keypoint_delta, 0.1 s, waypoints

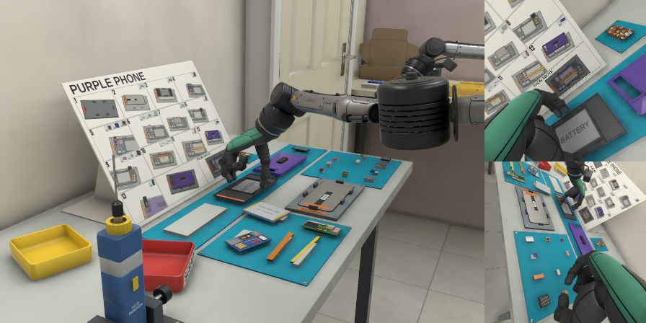R 388 312 1234, 0 100 0, -96 0 -29, 5, tips 18 32 107, 18 62 108, 6 43 74, -10 40 66, -21 39 60. L 14 383 1033, -1 100 0, 86 1 -50, 66, tips 15 -6 124, 23 -87 126, 6 -87 125, -10 -40 66, -22 -39 59. Base. Camera 1263, 0 31 95, 100 -1 0

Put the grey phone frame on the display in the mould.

R500499500496501499505501502t500500499i500499500m500500500r500500501l501500499 L500502500505500499497501502t500501500i500500500m500500501l500500500 B500500500
